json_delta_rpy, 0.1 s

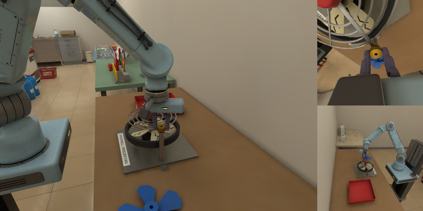R 497 -162 142, 0 0 -100, 91 -41 0, 25. Base. Camera 356 -621 429, 28 87 -41, 95 -31 -2

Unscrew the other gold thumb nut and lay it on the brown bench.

{"arm": {"position": {"x": -0.8, "y": -3.1, "z": 0.0}, "rotation": {"roll": 0.1, "pitch": -0.4, "yaw": 12.0}, "grip": 0.22}}
